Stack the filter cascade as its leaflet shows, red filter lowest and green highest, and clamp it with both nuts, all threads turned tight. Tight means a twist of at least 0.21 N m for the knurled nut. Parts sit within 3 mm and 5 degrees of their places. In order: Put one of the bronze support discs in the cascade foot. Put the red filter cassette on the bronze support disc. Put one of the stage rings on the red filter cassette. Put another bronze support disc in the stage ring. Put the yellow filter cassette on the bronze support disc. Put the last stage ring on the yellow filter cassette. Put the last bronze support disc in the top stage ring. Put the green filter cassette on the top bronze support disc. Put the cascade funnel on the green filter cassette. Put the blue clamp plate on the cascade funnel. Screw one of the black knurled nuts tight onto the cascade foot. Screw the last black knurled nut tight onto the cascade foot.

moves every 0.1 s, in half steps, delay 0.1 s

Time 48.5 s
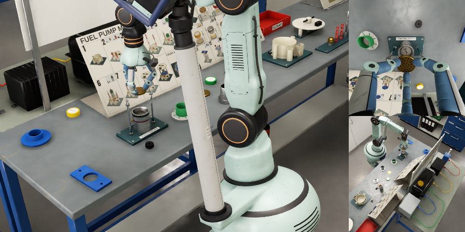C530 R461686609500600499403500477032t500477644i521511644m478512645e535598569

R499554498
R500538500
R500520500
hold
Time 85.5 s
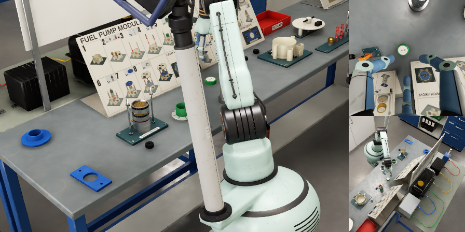C530 R524697692499600499400499493062t500461647i534519646m467520647e526611606

R504562507502502499500
R501542502
R500522500
hold
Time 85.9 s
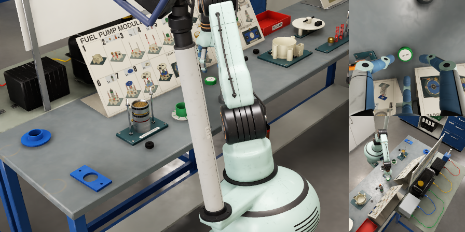C530 R525709693500600500400500494062t500461647i534519646m467520647e526614611

hold
hold
R502518499
R506538499
R507548501
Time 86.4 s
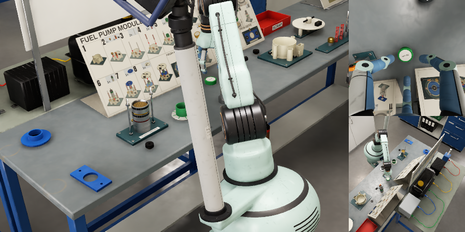C530 R525709693500600500400500494062t500461647i534519646m467520647e526614612

R504550500
R502544499
R502530499
R500514500
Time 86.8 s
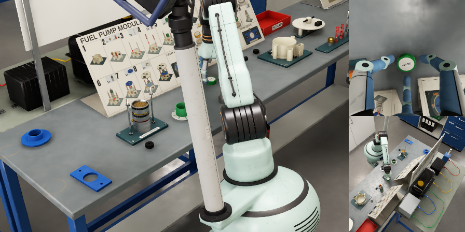C530 R526721693500600500400500494062t500461647i534519646m467520647e526617615

R500504500
hold
hold
Rt500512500i490494500m510494500
hold
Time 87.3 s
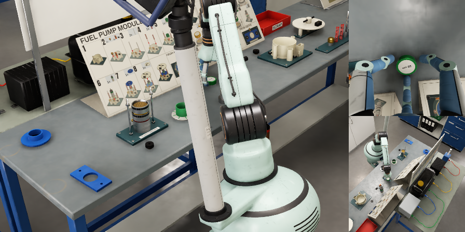C530 R526723693500600500400500494062t500461647i534519646m467520647e526617616

Rt500505500i496498500m504497500
Rt500504498i495497498m506496498
Rt500507497i491495497m510494496
Rt500510497i489494496m512493495
